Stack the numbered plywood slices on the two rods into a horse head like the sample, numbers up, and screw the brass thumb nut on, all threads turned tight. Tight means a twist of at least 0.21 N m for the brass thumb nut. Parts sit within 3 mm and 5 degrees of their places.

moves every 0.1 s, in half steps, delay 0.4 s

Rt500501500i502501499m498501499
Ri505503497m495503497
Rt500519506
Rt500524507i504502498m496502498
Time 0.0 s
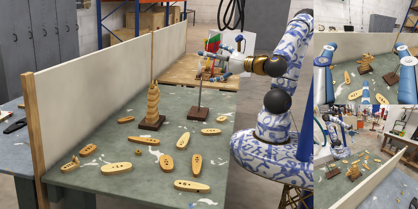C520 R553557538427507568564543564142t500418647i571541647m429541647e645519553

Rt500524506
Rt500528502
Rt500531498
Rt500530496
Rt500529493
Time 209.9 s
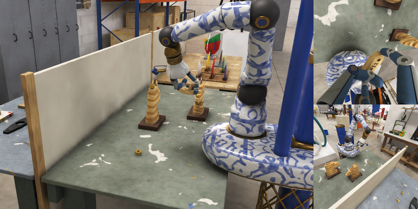C520 R528590541529591528564460565069t500528602i544522648m455522648e578510484

R551484599502540498500e470482572
R544488604502538498500e476480589
R538492604504536498500e488480606
R527498598504530500500e491486602
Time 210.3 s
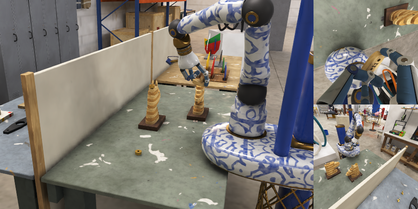C520 R542586559536592517581460543069t500528602i544522648m455522648e574508491

R516500589502526502500e457506567
R510502587502526502500e419526549
R503506598504526500500
R500512611502528500500
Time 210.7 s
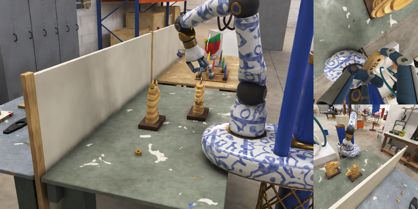C520 R552584580541591506589459518069t500528602i544522648m455522648e569503510

R499518615502528500500
R499524615502526500500
R500530611502524502500
R501534599502520502500
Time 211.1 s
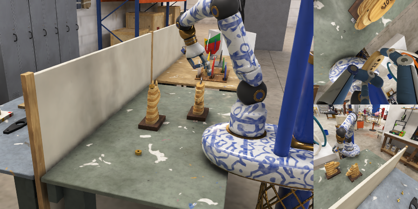C520 R555584599541591498591459499069t500528602i544522648m455522648e554508525

R500538570502514502500
R498534540502508502500
R500522522
R501512512
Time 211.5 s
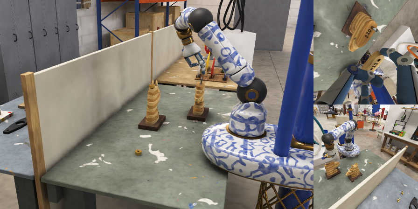C520 R555589623540591490589458481069t500528602i544522648m455522648e539523549

hold
R500500502
hold
R500500500500502500500
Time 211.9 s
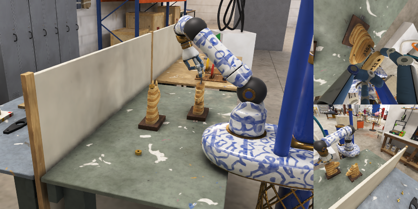C520 R555596634539591487587459474069t500528602i544522648m455522648e537531561

hold
hold
hold
R500500500
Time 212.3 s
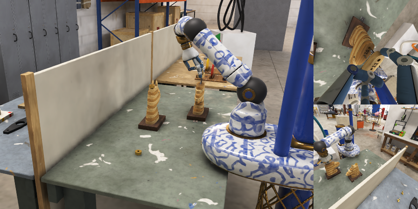C520 R555597635539591488587459474069t500528602i544522648m455522648e537531561

R500504500500500496500
R500510500499500492500
R500510500
R500510500
R502508498
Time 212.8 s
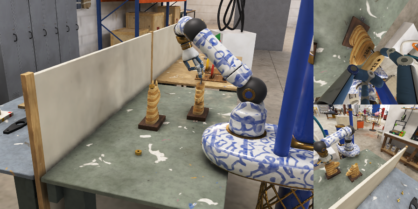C520 R555597635539591488587459473069t500528602i544522648m455522648e537531562

R500506498
R500506500
R500506500
R500508500
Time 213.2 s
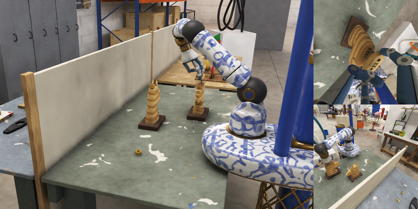C520 R555599635542590487586456473069t500528602i544522648m455522648e536533562

R500510500
R500510500
R500508500
R500508500
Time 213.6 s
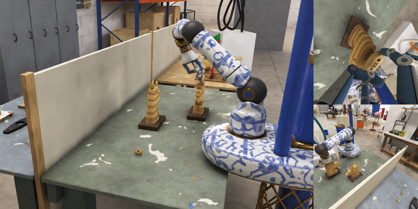C520 R555600635542590487586456473069t500528602i544522648m455522648e535534562

R500506500
R498504500
hold
hold
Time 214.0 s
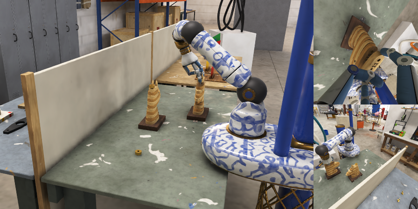C520 R555603635542590487586456473069t500528602i544522648m455522648e535534562

R502500498
hold
R502500500
R500502502
